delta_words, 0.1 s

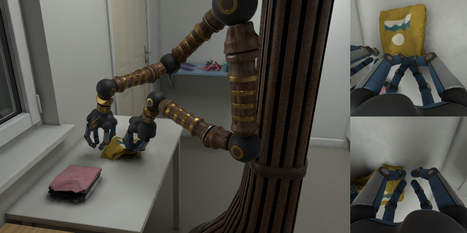R -353 651 1256, -23 97 9, -54 -21 81, 26, tips 0 -23 179, 22 0 179, 0 22 179, -22 0 179. L -198 659 1246, -43 87 26, 76 18 63, 7, tips 0 14 176, 10 1 173, 1 -13 175, -13 -1 175. Base. Camera 1521, 0 38 92, 100 1 0

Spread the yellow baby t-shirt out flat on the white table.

R left 1 down 1 near 2 tipaway 0 open 22t500488500i513500500m500513500r487500500 L down 2 close 7t500496498i496500498m499507496r508501496 B500500500
